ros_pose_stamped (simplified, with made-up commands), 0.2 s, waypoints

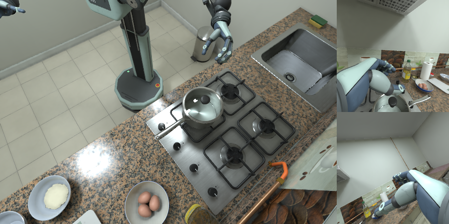R 485 -78 357, 2 100 4, 92 -3 38, 81, tips 13 -10 103, 18 89 104, 3 90 105, -11 90 102. L 298 660 353, 86 -18 -47, -32 -91 -25, 45, tips 13 -14 105, 18 -69 106, 4 -74 105, -10 -76 102. Camera 712 717 755, -37 -18 -91, -48 88 2
right_pose: {position: {x: 0.4853, y: -0.0776, z: 0.3574}, orientation: {x: -0.392, y: -0.573, z: -0.602, w: 0.394}}
right_gripper: {position: 0.0806}
right_thumb: {thumb_x: 0.0125, thumb_y: -0.0103, thumb_z: 0.1033}
right_index: {index_x: 0.0178, index_y: 0.0890, index_z: 0.1043}
right_middle: {middle_x: 0.0033, middle_y: 0.0896, middle_z: 0.1053}
right_ring: {ring_x: -0.0106, ring_y: 0.0899, ring_z: 0.1022}
left_pose: {position: {x: 0.2978, y: 0.6605, z: 0.3529}, orientation: {x: -0.833, y: 0.207, z: -0.513, w: 0.021}}
left_gripper: {position: 0.0450}
left_thumb: {thumb_x: 0.0133, thumb_y: -0.0143, thumb_z: 0.1049}
left_index: {index_x: 0.0175, index_y: -0.0694, index_z: 0.1058}
left_middle: {middle_x: 0.0035, middle_y: -0.0745, middle_z: 0.1052}
left_ring: {ring_x: -0.0103, ring_y: -0.0761, ring_z: 0.1021}

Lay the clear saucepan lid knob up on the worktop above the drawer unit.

right_pose: {position: {x: 0.4857, y: -0.0775, z: 0.3572}, orientation: {x: -0.392, y: -0.573, z: -0.602, w: 0.394}}
left_pose: {position: {x: 0.3066, y: 0.6634, z: 0.3363}, orientation: {x: -0.845, y: 0.270, z: -0.461, w: 0.039}}
left_gripper: {position: 0.0598}
left_thumb: {thumb_x: 0.0129, thumb_y: -0.0031, thumb_z: 0.1041}
left_index: {index_x: 0.0175, index_y: -0.0759, index_z: 0.1055}
left_middle: {middle_x: 0.0035, middle_y: -0.0759, middle_z: 0.1052}
left_ring: {ring_x: -0.0104, ring_y: -0.0765, ring_z: 0.1021}
